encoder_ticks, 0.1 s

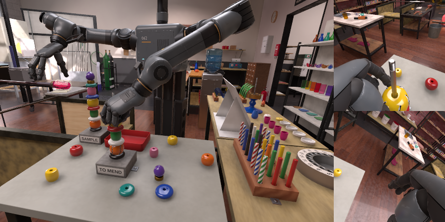R joints 49 87 -43 111 -109 63 -138, 552 -250 308, 0 0 -100, 100 0 0, 96, tips 17 -13 122, 29 106 123, 6 107 125, -18 107 121. L joints 84 68 -103 106 100 -18 37, 590 109 190, -24 -43 -87, -93 35 8, 28, tips 16 -14 124, 26 -75 125, 6 -44 74, -13 -40 65. Torso joints 790. Camera 1005 491 401, -86 -40 -31, -43 90 3
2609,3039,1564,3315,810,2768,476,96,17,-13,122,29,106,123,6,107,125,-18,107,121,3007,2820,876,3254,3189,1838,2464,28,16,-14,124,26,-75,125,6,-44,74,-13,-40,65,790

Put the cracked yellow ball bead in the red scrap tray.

2609,3040,1564,3315,810,2768,476,96,17,-13,122,29,106,124,6,107,125,-18,107,121,3007,2821,877,3255,3189,1837,2463,13,18,-33,120,24,-56,120,6,-44,71,-13,-40,62,790
